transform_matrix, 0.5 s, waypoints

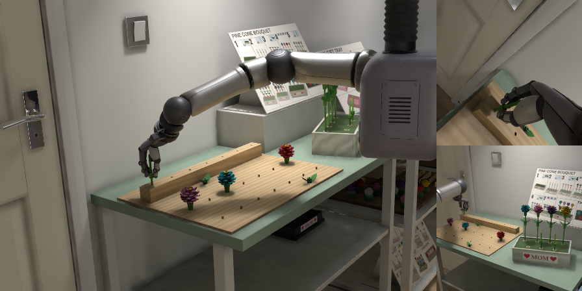R 665 -71 842, 0 0 -100, 93 -37 0, 12, tips 13 27 105, 21 51 106, 5 54 105, -8 34 55. Base. Camera 40 1216 1311, 31 -91 -27, -95 -31 -5
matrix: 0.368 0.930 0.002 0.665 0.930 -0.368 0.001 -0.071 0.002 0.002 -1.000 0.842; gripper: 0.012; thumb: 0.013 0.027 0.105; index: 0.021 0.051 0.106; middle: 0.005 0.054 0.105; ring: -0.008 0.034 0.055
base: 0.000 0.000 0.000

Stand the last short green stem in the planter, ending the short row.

matrix: 0.368 0.930 -0.006 0.666 0.930 -0.368 -0.003 -0.071 -0.005 -0.005 -1.000 0.842; gripper: 0.000; thumb: 0.013 0.031 0.105; index: 0.020 0.048 0.106; middle: 0.005 0.048 0.105; ring: -0.008 0.034 0.056
